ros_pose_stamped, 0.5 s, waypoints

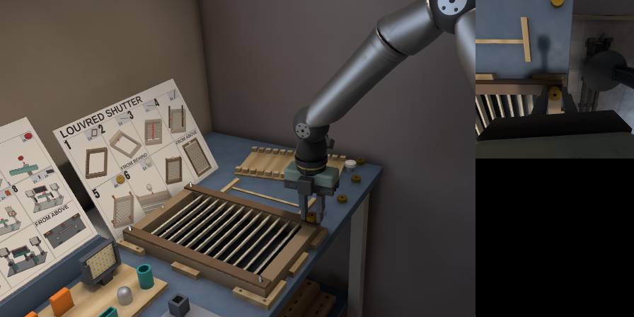R 501 -114 861, -1 0 -100, -100 -9 1, 26. Base. Camera 117 687 1459, 52 -72 -45, -83 -55 -8
pose: {position: {x: 0.5013, y: -0.1141, z: 0.8606}, orientation: {x: 0.740, y: -0.673, z: -0.001, w: 0.004}}
gripper: {position: 0.0258}
base: {forward: 0.0000, left: 0.0000, turn_left: 0.000}

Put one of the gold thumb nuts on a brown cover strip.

pose: {position: {x: 0.5012, y: -0.1144, z: 0.8598}, orientation: {x: 0.460, y: -0.888, z: 0.000, w: 0.006}}
gripper: {position: 0.0378}
